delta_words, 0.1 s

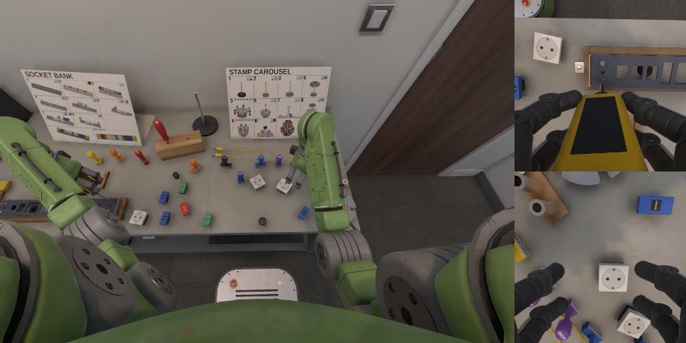R 151 680 371, 0 100 0, -52 0 -85, 64, tips 18 -40 147, 18 40 146, -18 40 146, -18 -40 146. L -545 626 296, 1 100 0, -100 1 -1, 33, tips 18 25 146, 18 -24 145, -18 -22 145, -18 28 145. Base. Camera 805, 0 87 49, 100 0 0

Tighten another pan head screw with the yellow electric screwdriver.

R left 1 tipaway 0 close 1t500500500i500500500m500500500r500500500 L right 1 down 7 near 1 tipaway 0 close 15t500461480i503552461m503548468r504461485 B500500500
